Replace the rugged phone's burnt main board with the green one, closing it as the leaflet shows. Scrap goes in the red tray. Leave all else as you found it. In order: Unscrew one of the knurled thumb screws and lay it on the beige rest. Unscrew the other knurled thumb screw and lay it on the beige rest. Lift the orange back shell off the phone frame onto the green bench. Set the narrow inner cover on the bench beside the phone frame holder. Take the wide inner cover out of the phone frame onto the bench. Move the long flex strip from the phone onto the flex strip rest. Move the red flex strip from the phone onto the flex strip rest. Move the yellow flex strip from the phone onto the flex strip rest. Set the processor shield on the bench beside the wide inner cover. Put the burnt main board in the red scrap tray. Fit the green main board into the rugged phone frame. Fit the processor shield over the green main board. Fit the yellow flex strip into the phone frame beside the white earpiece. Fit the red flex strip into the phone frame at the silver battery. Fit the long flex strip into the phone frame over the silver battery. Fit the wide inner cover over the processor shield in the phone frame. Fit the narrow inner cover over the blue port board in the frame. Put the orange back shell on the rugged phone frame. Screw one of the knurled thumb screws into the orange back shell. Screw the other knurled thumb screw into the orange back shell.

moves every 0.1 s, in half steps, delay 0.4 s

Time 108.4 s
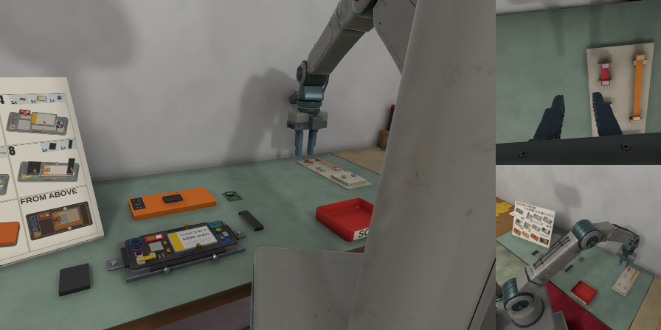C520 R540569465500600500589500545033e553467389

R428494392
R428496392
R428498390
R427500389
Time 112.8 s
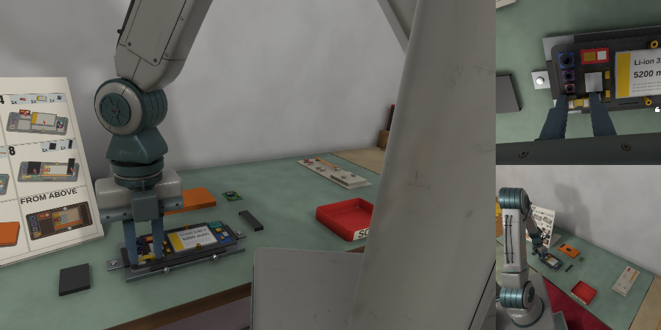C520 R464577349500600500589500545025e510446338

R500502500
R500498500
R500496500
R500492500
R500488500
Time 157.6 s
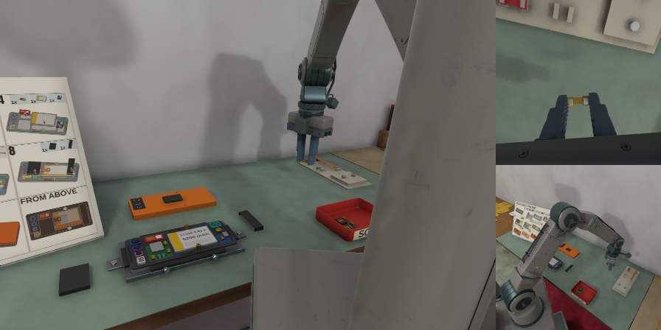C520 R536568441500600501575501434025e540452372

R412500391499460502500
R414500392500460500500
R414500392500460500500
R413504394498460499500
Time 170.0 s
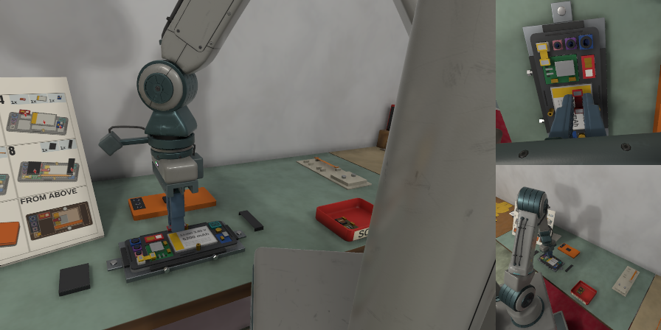C520 R471573361501600500454500589011e523445353

R500510500
R500516500
R498518499
R499514502
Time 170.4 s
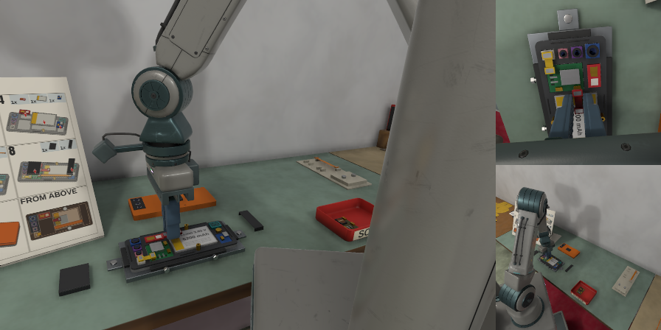C520 R471574361500600500454500589011e522446353

R499512502
R500512500
R500516500
R499518502
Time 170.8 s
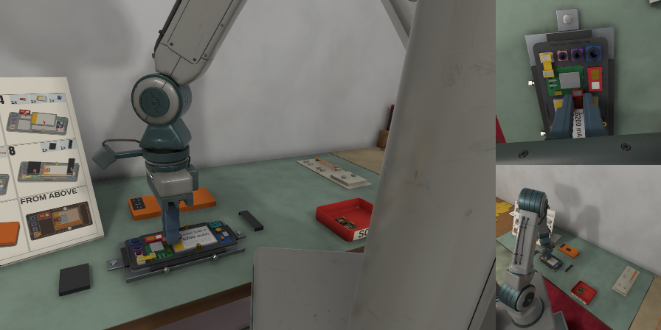C520 R470576361500600500454500589011e520447354

hold
hold
R499514502
R499508502
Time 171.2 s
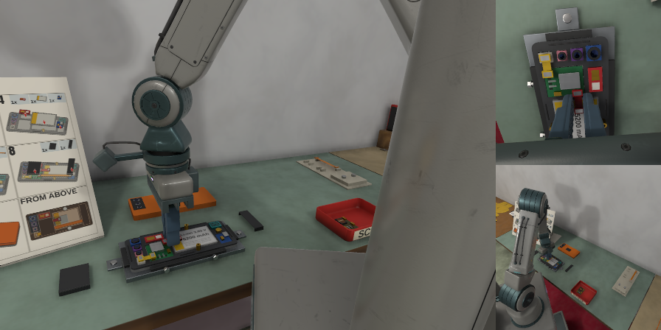C520 R470577361500600500454500589011e520447354

R499504502
R499502502
R499500502
hold
hold
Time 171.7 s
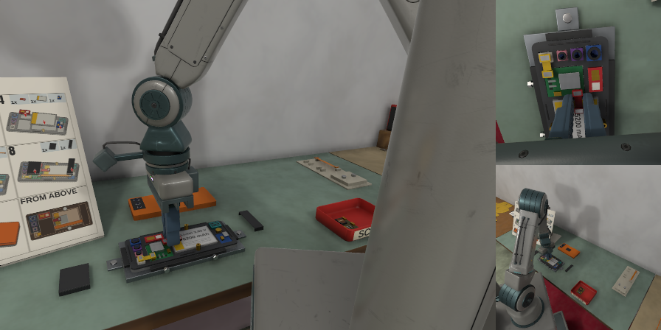C520 R471577361500600500454500589011e520447354

R499500502499500502510
R499500502499500502508
hold
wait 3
R501500498
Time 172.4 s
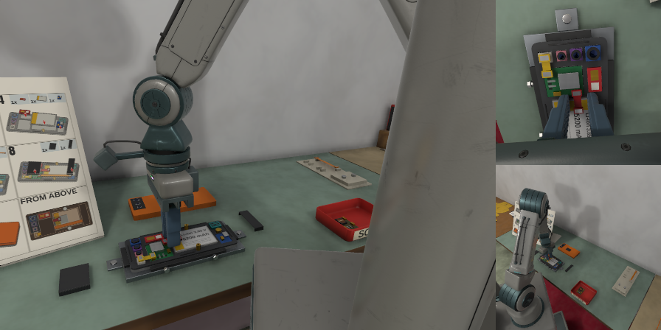C520 R470576361500600499454500589019e521447355

R501496498
R500492500
R503486503500504500500
R512480516500520500500
R527474534500540500540
R550476561500562500540
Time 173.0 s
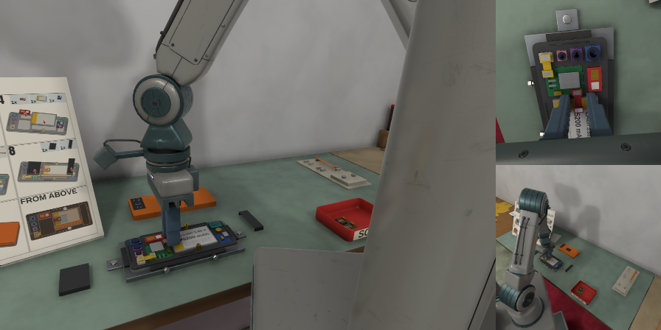C520 R470576361500600500454500589019e521447354

R569480585500578500540
R580486601500586500540
R582488606501586498540
R584492607501584498513
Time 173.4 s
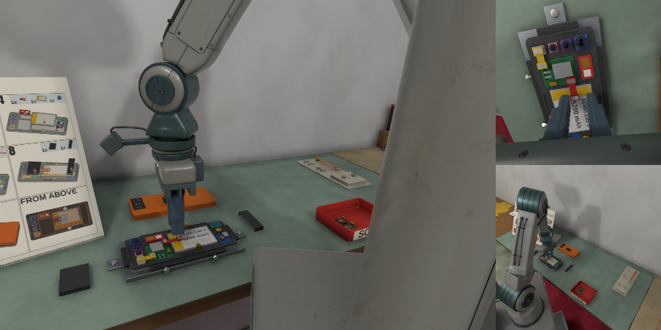C520 R474571366500600500473500596043e527443353

R587494606503582499500
R587498606502580501500
R584498607500578500500
R586500608501578498500
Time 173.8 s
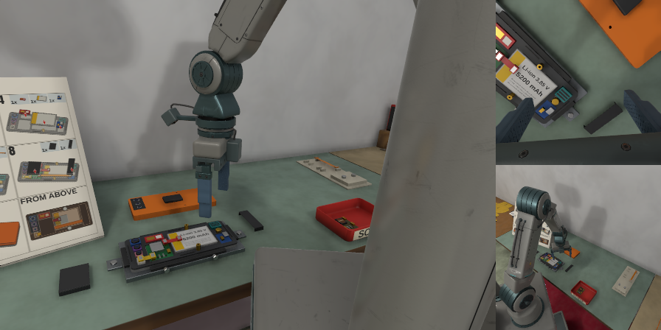C520 R491567387500600500534500594110e536442355

R586502608501578498500
R585504605503578499500
R584504607503578499500
R584504607501576498500
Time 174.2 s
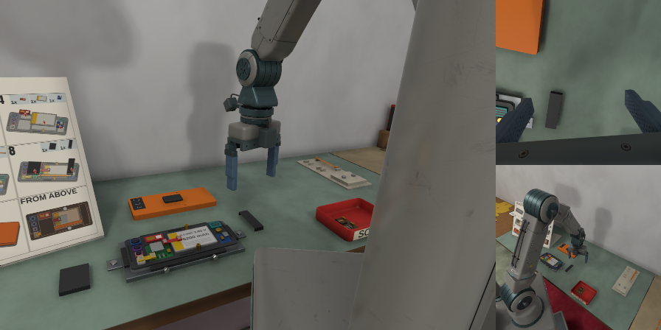C520 R508566410500600499581501559110e541444362

R584506607500576500500
R585510605502576501500
R585512605503578499500
R582512606501578498500
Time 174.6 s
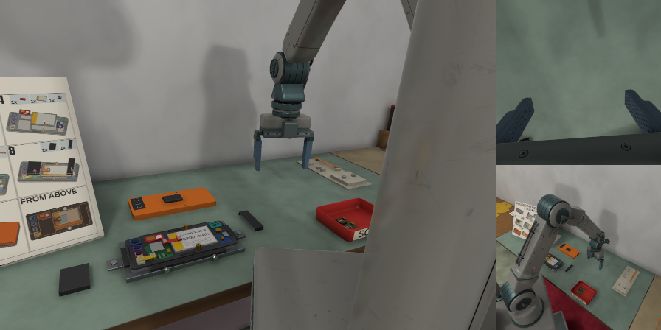C520 R526566433500600500600500505110e544451372

R580516605501578498500
R575520597503574499500
R566524584503566499500
R548526560503544499500
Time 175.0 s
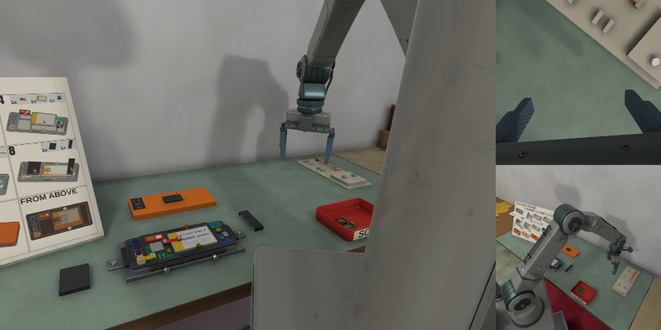C520 R544568456500600500587500450110e547463385

R529528539503522499500
R512516518502508501500
R502506505
R500502500
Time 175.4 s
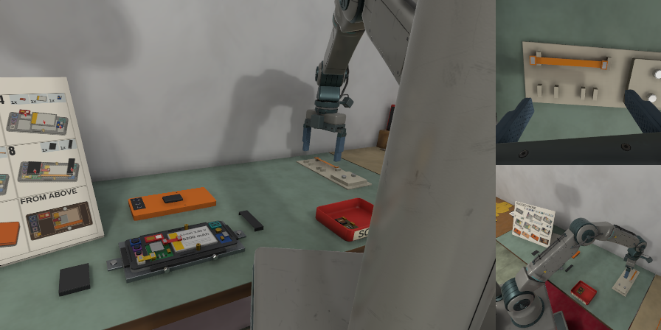C520 R559572475500600499551499414110e551479397

hold
hold
hold
R500512500
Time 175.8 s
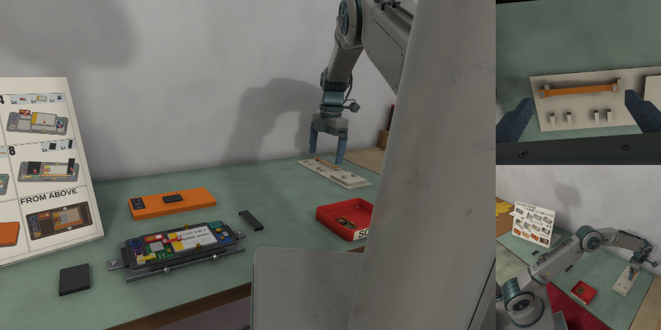C520 R562575479500600500546500411110e552483399

R500524500
R498524499
R500514500
R500506500
hold
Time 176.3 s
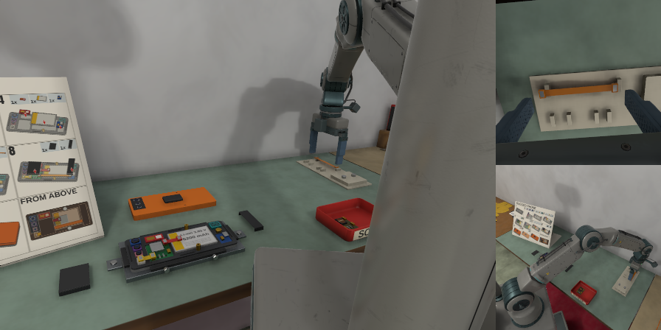C520 R562576479500600500546500411110e552484399

hold
R501502498501500498483
hold
R500502500
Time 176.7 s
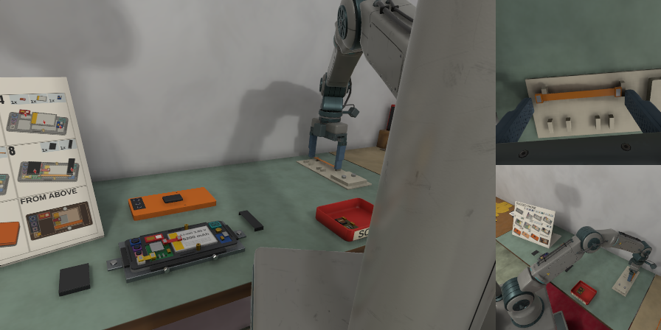C520 R561579479500600500546500411110e552484399

hold
hold
R500502500500500500490
hold
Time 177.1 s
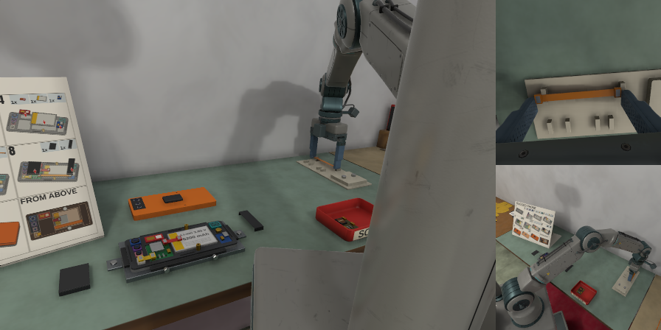C520 R562579479500600500546500411101e552484399

hold
R500500500
R500496500
R500490500
R497484497500498500500
R489478484499490502500
R478472466499482502500
R461470439500470500500
R444472414498462499500
